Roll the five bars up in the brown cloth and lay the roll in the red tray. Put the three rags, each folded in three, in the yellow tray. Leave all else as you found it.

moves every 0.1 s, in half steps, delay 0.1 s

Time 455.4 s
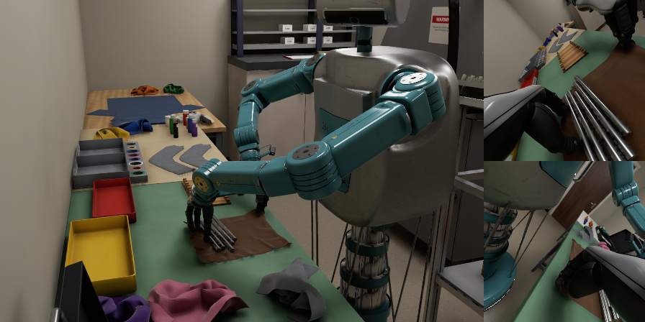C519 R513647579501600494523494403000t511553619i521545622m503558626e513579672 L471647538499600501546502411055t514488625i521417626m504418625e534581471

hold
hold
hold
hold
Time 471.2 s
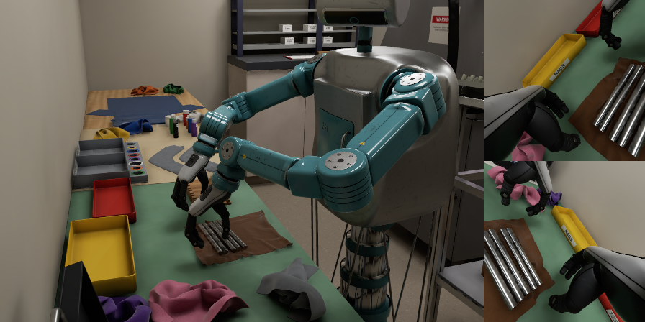C519 R465634557506600506424509435044t514517624i521576625m504576626e497585642 L481636506521598503597479513045t515483624i521423625m504423625e545580454

hold
hold
hold
hold
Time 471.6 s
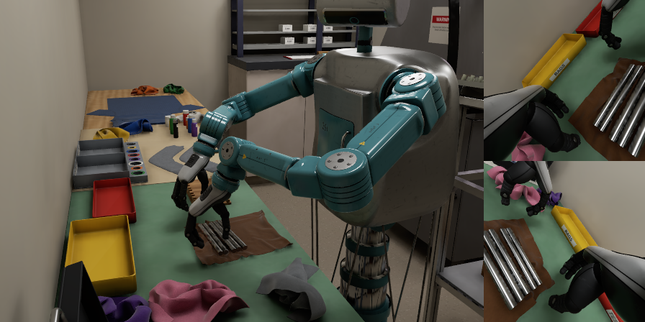C519 R465634557506600506424509435044t514517624i521576625m504576626e497585642 L481636506521598503597479513045t515483624i521423625m504423625e545580454

hold
hold
hold
hold
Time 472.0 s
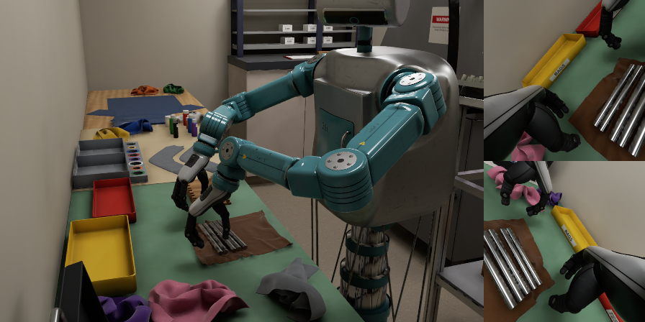C519 R465634557506600506424509435044t514517624i521576625m504576626e497585642 L481636506521598503597479513045t515483624i521423625m504423625e545580454

hold
hold
hold
hold
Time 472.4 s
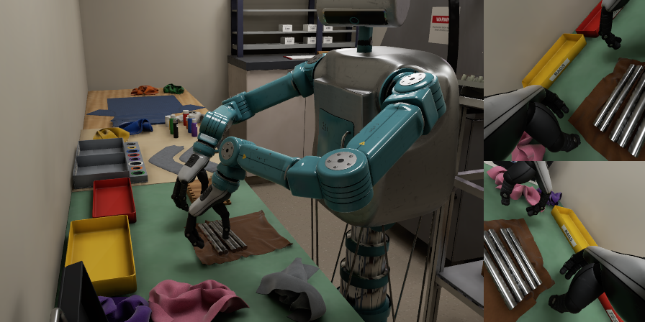C519 R465634557506600506424509435044t514517624i521576625m504576626e497585642 L481636506521598503597479513045t515483624i521423625m504423625e545580454

hold
hold
hold
hold
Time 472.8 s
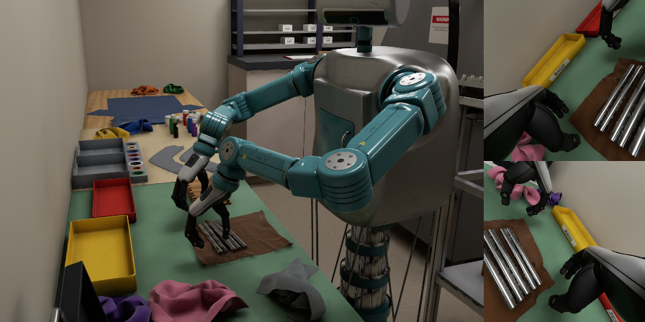C519 R465634557506600506424509435044t514517624i521576625m504576626e497585642 L481636506521598503597479513045t515483624i521423625m504423625e545580454

hold
hold
hold
hold
